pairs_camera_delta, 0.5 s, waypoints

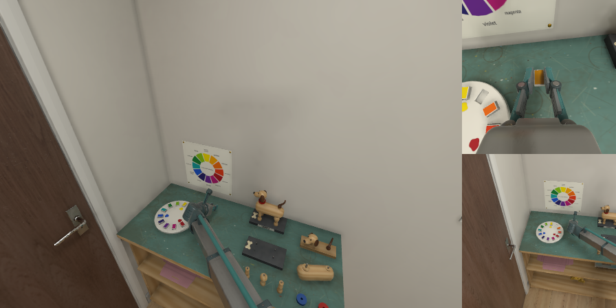R -98 289 1117, 33 11 94, 90 25 -35, 19. Base. Camera 894, 0 -86 -51

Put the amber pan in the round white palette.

position x=-123 y=-14 z=+31 rotation rx=-0.6 ry=+19.7 rz=+10.6 grip=-4
